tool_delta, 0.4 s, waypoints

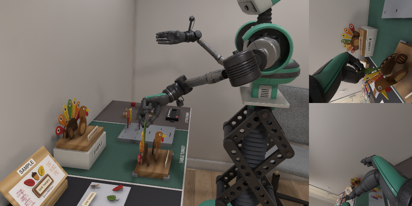R 80 131 1628, -37 1 -93, -93 5 37, 96, tips 15 -12 123, 21 106 124, 4 106 125, -13 107 122, -28 104 102. L -14 420 1050, -26 65 -71, 94 1 -33, 0, tips 15 -39 124, 24 -53 125, 6 -51 125, -10 -39 58, -22 -42 51. Base. Camera 589, 2 30 95, 100 -5 0

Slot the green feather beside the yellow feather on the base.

R500500500 L507500506t502483494i498507497m499508495r500500500l501500500 B500500500
